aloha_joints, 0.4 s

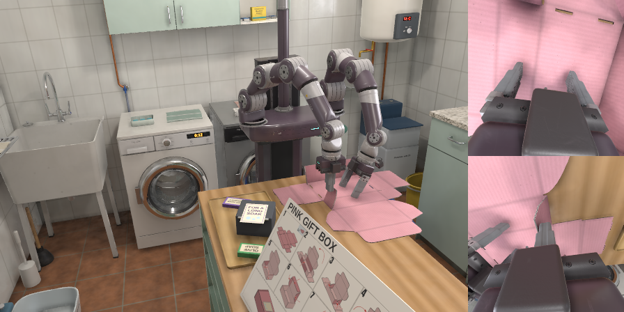R joints -21 43 20 77 0 41 21, 498 -26 71, 0 0 -100, 1 -100 0, 0. L joints -1 26 58 67 47 38 -129, 450 82 20, 0 -44 -90, -100 0 0, 85. Torso joints 756. Base. Camera 1630 -613 746, -90 19 -39, 23 97 -6
[-0.020, 0.461, 1.015, 1.171, 0.812, 0.655, -2.248, 0.90, -0.359, 0.748, 0.347, 1.337, -0.008, 0.708, 0.359, 0.00, 0.756, 0.000, 0.000, 0.000]

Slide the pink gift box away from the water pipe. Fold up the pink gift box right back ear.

[-0.022, 0.487, 1.019, 1.155, 0.816, 0.647, -2.252, 0.91, -0.409, 0.814, 0.333, 1.274, 0.000, 0.718, 0.402, 0.00, 0.755, 0.000, 0.000, 0.000]
